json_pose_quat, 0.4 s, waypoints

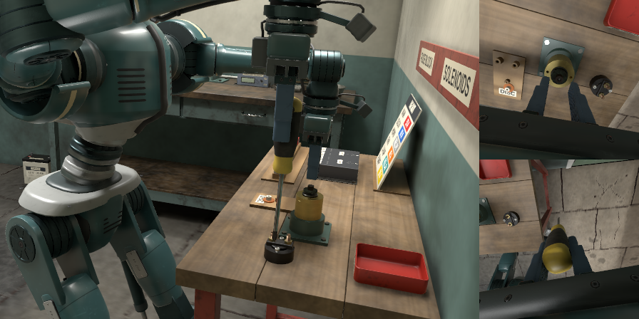R 500 -216 292, 0 1 -100, 33 -94 -1, 29. L 457 101 139, -1 1 -100, 21 -98 -1, 30. Base. Camera 705 -766 428, -41 86 -30, 89 45 6
{"right": {"position": [0.500, -0.216, 0.292], "rotation": [0.005, -0.986, -0.169, 0.001], "gripper": 0.029}, "left": {"position": [0.457, 0.101, 0.139], "rotation": [0.005, -0.994, -0.108, 0.002], "gripper": 0.030}, "base": [0.000, 0.000, 0.000]}

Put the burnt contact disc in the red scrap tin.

{"right": {"position": [0.500, -0.215, 0.293], "gripper": 0.000}, "left": {"position": [0.455, 0.101, 0.109]}}
